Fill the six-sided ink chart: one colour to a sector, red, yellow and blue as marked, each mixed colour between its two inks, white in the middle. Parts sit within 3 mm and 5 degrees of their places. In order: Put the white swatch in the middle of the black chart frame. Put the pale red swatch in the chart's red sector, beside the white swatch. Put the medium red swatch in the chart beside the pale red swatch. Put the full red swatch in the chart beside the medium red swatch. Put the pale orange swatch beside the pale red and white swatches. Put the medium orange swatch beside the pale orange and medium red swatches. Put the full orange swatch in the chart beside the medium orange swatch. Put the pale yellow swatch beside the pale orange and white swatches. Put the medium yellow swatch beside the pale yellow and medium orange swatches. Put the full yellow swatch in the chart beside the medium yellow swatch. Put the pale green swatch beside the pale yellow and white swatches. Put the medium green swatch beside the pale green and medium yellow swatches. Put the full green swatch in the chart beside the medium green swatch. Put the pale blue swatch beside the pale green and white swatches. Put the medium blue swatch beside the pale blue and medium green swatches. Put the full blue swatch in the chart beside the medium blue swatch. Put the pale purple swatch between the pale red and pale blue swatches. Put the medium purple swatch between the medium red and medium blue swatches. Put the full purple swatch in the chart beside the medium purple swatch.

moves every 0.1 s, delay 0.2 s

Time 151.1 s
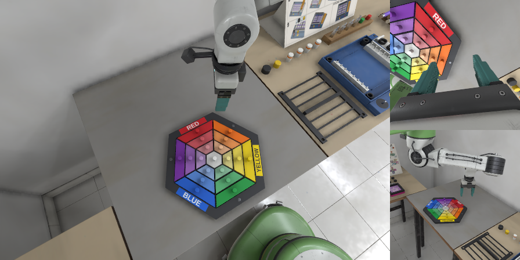C565 R518616328500600500500500600070e593522336 E455566

hold
hold
hold
hold
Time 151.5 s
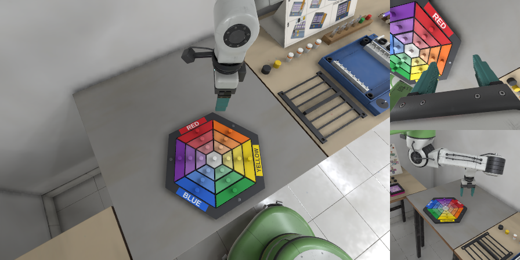C565 R518616328500600500501500600070e593522336 E455566

done
